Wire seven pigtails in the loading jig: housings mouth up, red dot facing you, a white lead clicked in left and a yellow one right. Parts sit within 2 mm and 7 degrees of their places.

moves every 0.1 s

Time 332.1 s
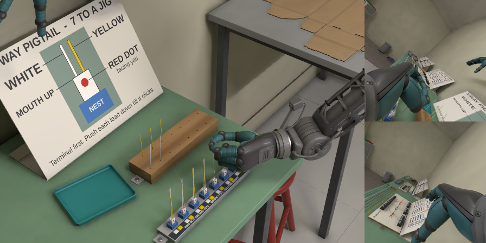C540 R418632475472591469439458433096t515488623i521606624m504606625r487607622e468654576 L508700472408508538538513591000t518460606i519450608m507455565r490458558e618635488

L498500502498500503500
L496500504496501506500
L495501505496501507500
L496500503497501506500
L498500502
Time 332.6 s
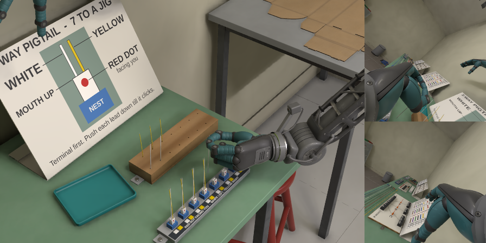C540 R418632475472591469439458433096t515488623i521606624m504606625r487607622e468654576 L506700474408502538538521590000t518460606i519450608m507455565r490458558e614638488

hold
hold
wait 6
L502501497
L504501493
L506502491
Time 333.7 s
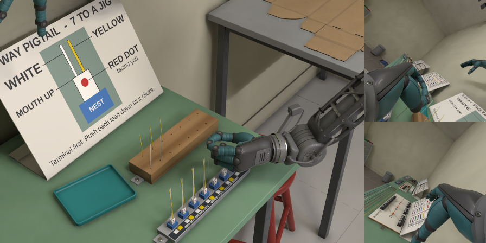C540 R418632475472591469439458433096t515488623i521606624m504606625r487607622e468654576 L507700473408501539538521590000t518460606i519450608m507455565r490458558e614639487

L506502491t499497498i501504497
L506502492
L506502492
hold
L501500498
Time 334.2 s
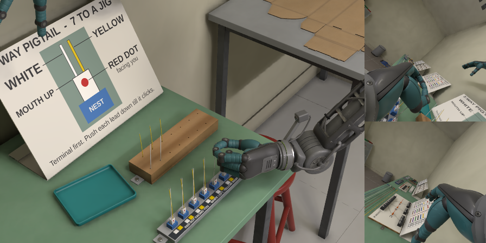C540 R418632475472591469439458433096t515488623i521606624m504606625r487607622e468654576 L510701469408502539538521590000t518460606i520450608m507455565r490458558e614638485

hold
hold
hold
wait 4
L499502501
L498503502
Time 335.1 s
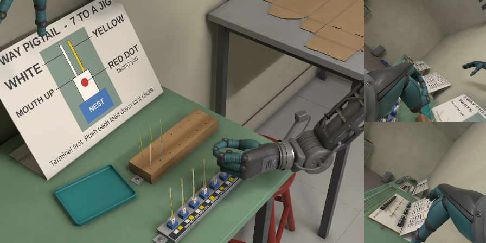C540 R418632475472591469439458433096t515488623i521606624m504606625r487607622e468654576 L509701469408501539538521590000t518460606i520450608m507455565r490458558e614638485

L497503501
L497504500
L498505499
L498505499
L498504499
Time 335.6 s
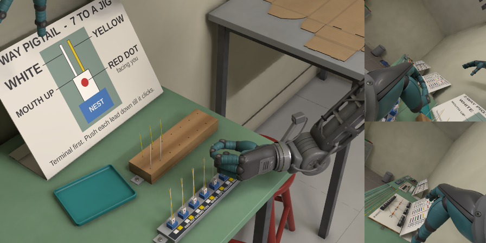C540 R418633475472591469439458433096t515488623i521606624m504606625r487607622e468654576 L508702469408501539538521590000t518460606i520450608m507455565r490458558e613640485

L498503500
L499503500
L500503500
Lt498496498i501505496m500500499r500499499
L501502500
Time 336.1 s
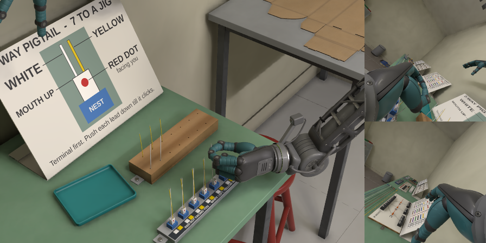C540 R418632475472591469439458433096t515488623i521606624m504606625r487607622e468654576 L507703469408501539538521590000t518460606i520450608m507455564r490457557e612640485

hold
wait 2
L500498500
L500494501
L499493505
L498494509
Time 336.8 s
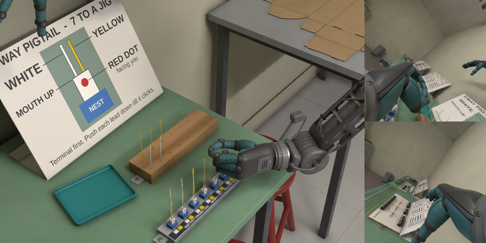C540 R418632475472591469439458433096t515488623i521606624m504606625r487607622e468654576 L507702469408502539538521590000t517460606i520450608m507455564r490457557e613639486

L496496512
L496497511
L498499507
L500499503
hold
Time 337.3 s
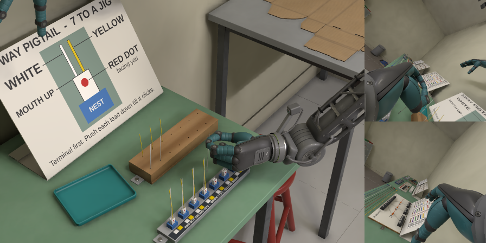C540 R418632475472591469439458433096t515488623i521606624m504606625r487607622e468654576 L506700474408501539538521590000t517460606i520450608m507455564r490457557e613639488

hold
hold
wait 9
L502500499502499497500
L504500498504499494500
L505500497505499493500
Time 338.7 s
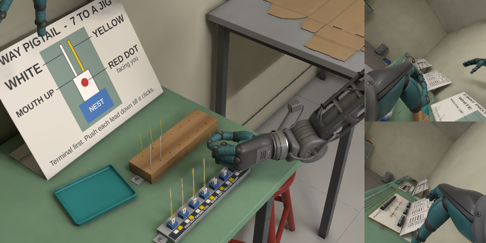C540 R418633475472591469439458433096t515488623i521606624m504606625r487607622e468654576 L507700473408505538538516591000t517460606i520450608m507455564r490457557e615637488

L504500497505500494500
L502500498503500496500
L501500500
hold
hold
L500500500
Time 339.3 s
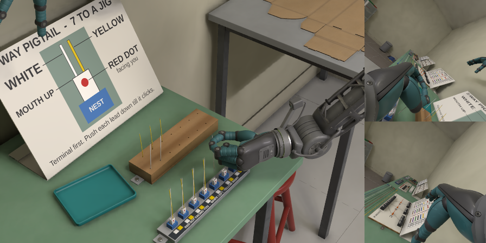C540 R418632475472591469439458433096t515488623i521606624m504606625r487607622e468654576 L508700473408508538539511592000t517460606i520450608m507455564r490457557e618635488

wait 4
L501502495
L502505491
L503505490
L502504494
L500503497
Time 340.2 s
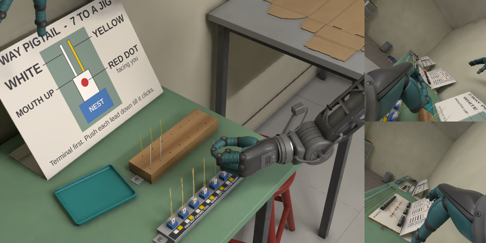C540 R418632475472591469439458433096t515488623i521606624m504606625r487607622e468654576 L509702469408508538539511592000t517460606i520450608m507455564r490457557e617636486

L497503498
L497502499
L497502499
L498503500
hold
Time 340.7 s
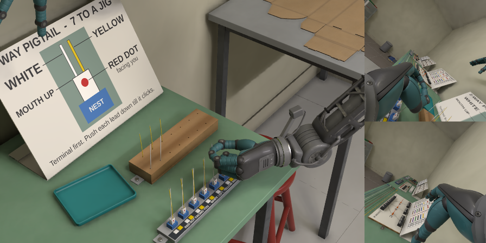C540 R418633475472591469439458433096t515488623i521606624m504606625r487607622e468654576 L508703469408508538539511592000t517460606i520450608m507455564r490457557e616637485

L499502500
hold
hold
hold
hold
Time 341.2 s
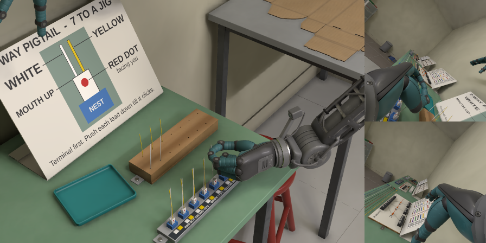C540 R418632475472591469439458433096t515488623i521606624m504606625r487607622e468654576 L507704469408508538539511592000t517460606i520450608m507455564r490457557e616637485

hold
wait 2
L500501500
L500503500
L501504500
L502504501
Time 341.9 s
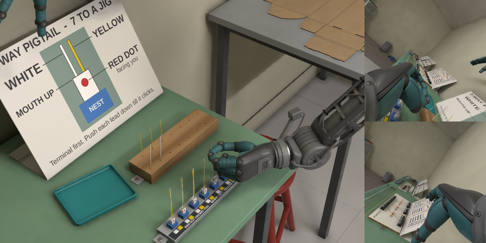C540 R418632475472591469439458433096t515488623i521606624m504606625r487607622e468654576 L507705469408508538539511592000t517460606i520450608m507455564r490457557e615638485

hold
hold
Lt501497499i501504497m500500499
hold
L501500500m500500501r500501501
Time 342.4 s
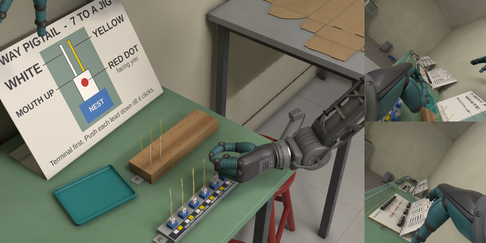C540 R418632475472591469439458433096t515488623i521606624m504606625r487607622e468654576 L508705469408508538539511592000t518460606i520450608m507455563r490457557e615638485

hold
Lt500496498i500505497
Lm500500499r500500499
hold
hold
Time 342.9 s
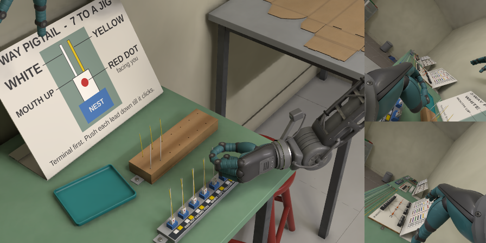C540 R418632475472591469439458433096t515488623i521606624m504606625r487607622e468654576 L508705469408508538539511592000t517460606i519450608m507455563r490458557e615638485

Lt500498499i500502498m500500501
Lt501500500i501500500m500500501r500500501
Lt500502500i500498500
Lt500505500i499496501
Lt500510501i498488500m500501503r500501502
Lt500506500m500501505r500501505
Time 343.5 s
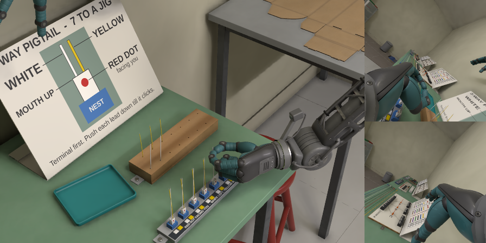C540 R418632475472591469439458433096t515488623i521606624m504606625r487607622e468654576 L508705469408508538539511592000t517465606i519445608m507455565r490458558e615638485

Lm500503505r500501505
Li500498500m499500506r500501505
Lm499500505r500501504
hold
L505500499
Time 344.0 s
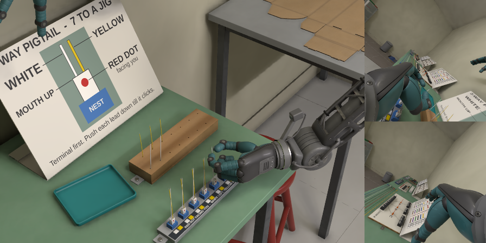C540 R418632475472591469439458433096t515488623i521606624m504606625r487607622e468654576 L508705469408508538539511592006t517468606i518438608m506457573r490460565e615638485

L514500497r500500501
L518501505500500501500e506494506
L515503522
L505505539501500502500m500500501
L495506545501500502500
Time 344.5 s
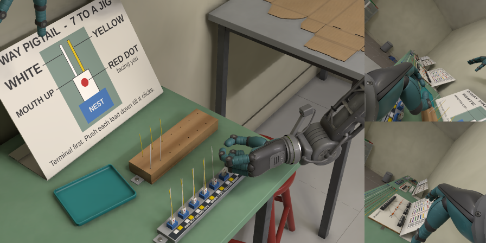C540 R418632475472591469439458433096t515488623i521606624m504606625r487607622e468654576 L514706476408507538538512592006t517468606i518438608m506457574r490460566e617636490

L483506540500500503500
L470506533
L460506526500501502500
L455505522501501502500
L455505519501501502500
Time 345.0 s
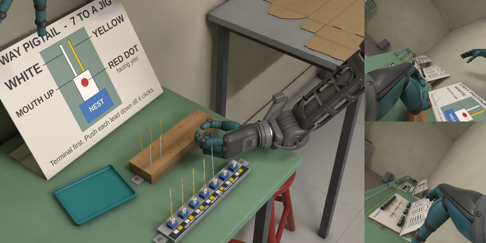C540 R418633475472591469439458433096t515488623i521606624m504606625r487607622e468654576 L499709493408502538538513591006t517468606i518438608m506457574r490460566e605643498

L458505516501500502500
L465504513
L474502510
L480501508500501500500
L483501507
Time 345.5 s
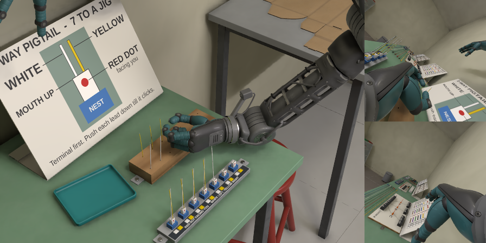C540 R418633475472591469439458433096t515488623i521606624m504606625r487607622e468654576 L483711500408500539538513592006t517468606i518438608m506457574r490460566e593649502

L487500505
L493500503
hold
hold
hold
Lt500495500i500505500
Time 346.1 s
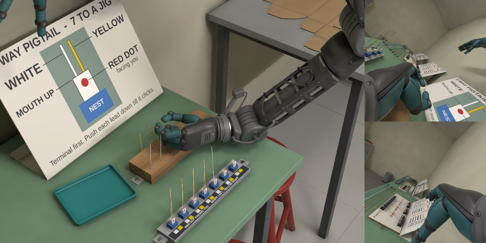C540 R418632475472591469439458433096t515488623i521606624m504606625r487607622e468654576 L480711501408500539539513591006t517468606i518438608m506457574r490460566e590650502

hold
Li500505500
Li501506500
hold
Lt500499500i501506499
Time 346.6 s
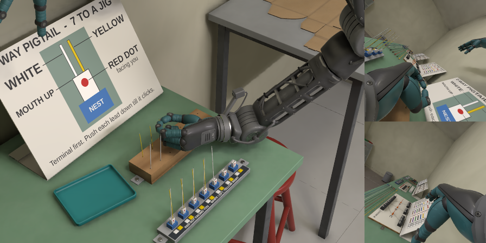C540 R418632475472591469439458433096t515488623i521606624m504606625r487607622e468654576 L480711501408500539539513591000t517463606i519445609m506457574r490460566e590650502

Lt500501499i500502498
Lt501498498i501504497m500500498r500500498
Lt500496500i500502500m500499500r499500500
Lt500496501i500501501r500500501
Lr500500501
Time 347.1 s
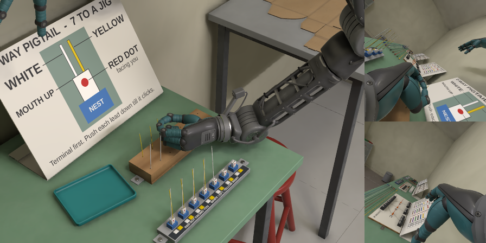C540 R418632475472591469439458433096t515488623i521606624m504606625r487607622e468654576 L480711501408500539539513591000t517461606i519448608m506457573r490460566e590650502

Lt501500500m500500501
Lt501498498i501504498m500500499r500500499
Lt501495497i501506497m500500497r500500497
hold
Lt500498499i500502499m500500497r500500497
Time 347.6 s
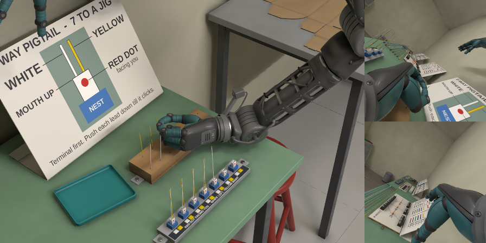C540 R418632475472591469439458433096t515488623i521606624m504606625r487607622e468654576 L480711501408500539539513591000t518460606i519450607m506456571r490460563e590650502

Lm500500497r500500497
Lm500500497
Lr500499498
hold
Lt500498499i500501499
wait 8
Lt500500499i500500499m500500501r500500501
Lt500503500i500495500m500500502r500501503
Lt500507500i499490500r500501505
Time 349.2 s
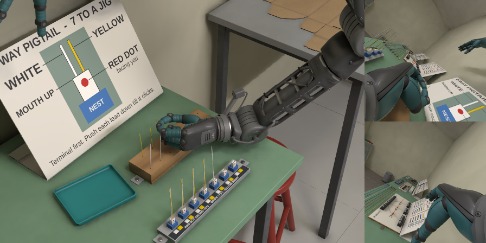C540 R418632475472591469439458433096t515488623i521606624m504606625r487607622e468654576 L480711501408500539539513591000t517462606i519446607m506456569r490459562e590650502

Lt500508501i498489501m500500502r500501505
Lt500506500m500500502
Li499496500m500500502
Li500499500m500500502
Lm500500502
Lm500500502
Lm500500502
hold
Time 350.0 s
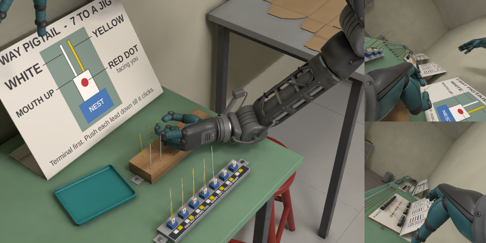C540 R418632475472591469439458433096t515488623i521606624m504606625r487607622e468654576 L480711501408500539539513591007t517469606i518436608m506457574r490460566e590650502

hold
L498499502
L496499503
L496499503t500499501
hold
hold
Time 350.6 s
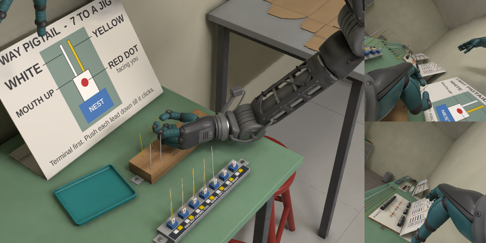C540 R418632475472591469439458433096t515488623i521606624m504606625r487607622e468654576 L478711502408500539539513591007t517468607i518436608m506457574r490460566e589650503

hold
Lt500496500i500504500
hold
hold
Li501504500
Li501504500
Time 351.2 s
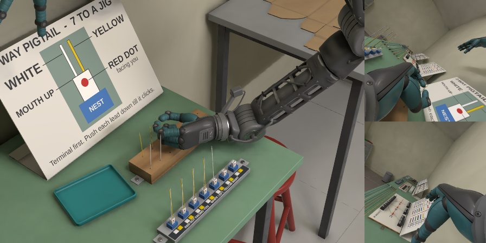C540 R418632475472591469439458433096t515488623i521606624m504606625r487607622e468654576 L479711502408500539539513591001t517464607i518440608m506457574r490460566e589650503

Lt500504500i501504500
Li500504500
Li500504500
Lt500499499i500500499
Lt501495498i501502498m500500498r500500498
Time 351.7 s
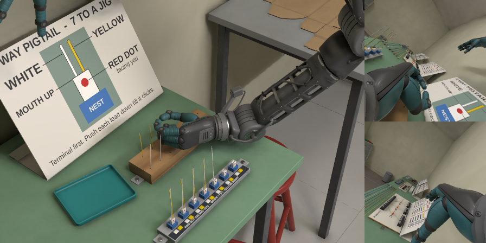C540 R418632475472591469439458433096t515488623i521606624m504606625r487607622e468654576 L479711502408500539539513591001t517468607i519446608m506457574r490460566e589650503

Lt500495500i500502500m499500500r500499500
Lt500496500m500500501r500499500
Lt500497501m500500501r500500501
Lt500496500
Lt500496500
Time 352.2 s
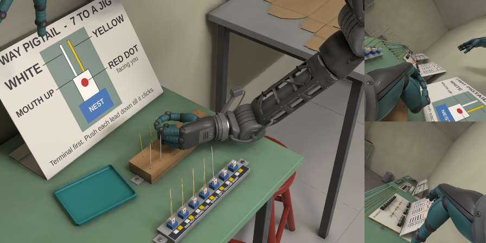C540 R418632475472591469439458433096t515488623i521606624m504606625r487607622e468654576 L479711502408500539539513591000t518461607i519447608m506457574r490460566e589650503

Lt500496500
Lt500499499i500502498
Lt500498498i501505497m500500497r500500497
hold
Lt501497498i501505498m500500497r500500497
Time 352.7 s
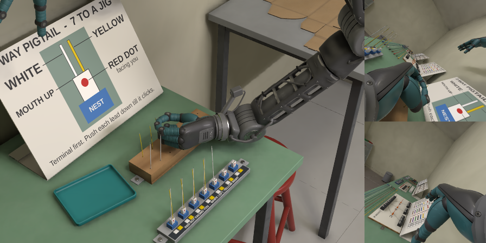C540 R418632475472591469439458433096t515488623i521606624m504606625r487607622e468654576 L479711502408500539539513591000t518459606i519449608m506457572r490460564e589650503

Lm500500497r500500497
Lt501496498m500500497r500500497
Lm500500497
Li501505497m500500497r500500497
Lm500500497
Lm500500497r500499497
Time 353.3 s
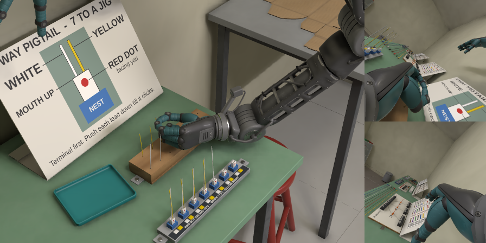C540 R418632475472591469439458433096t515488623i521606624m504606625r487607622e468654576 L479711502408500539539513591000t518460606i520449608m506456567r490460559e589650503

Lt500496498i500504498m500500497
Lm500499498r500499499
L501500499m500499500r500499500
L502500498i501505497m500499500r500499500
hold
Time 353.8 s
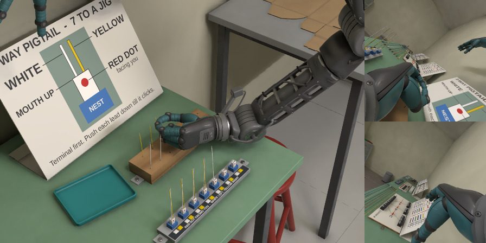C540 R418632475472591469439458433096t515488623i521606624m504606625r487607622e468654576 L479711502408500539539513591000t518460606i519449608m507456564r490458557e590650503

Lm500499499r500499499
hold
hold
L501494500
L501488500
L501482499
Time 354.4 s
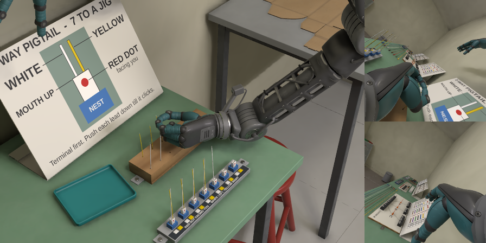C540 R418632475472591469439458433096t515488623i521606624m504606625r487607622e468654576 L479708501408500539539513591000t518460606i519449608m507455563r490457556e592649503

L501479499
L503480498
L508485497
L517492493
L528497489
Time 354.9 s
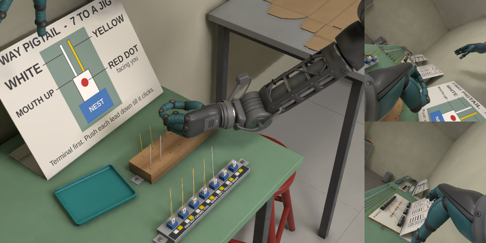C540 R418632475472591469439458433096t515488623i521606624m504606625r487607622e468654576 L482700500408500539539513591000t518460606i519449608m507455563r490457556e600645503

L537499485i501504497m500501501r500500501e524488494
L542500484e526485493
L545500483499499500500e527484490
L545499480e527484486
L543499476e525484484
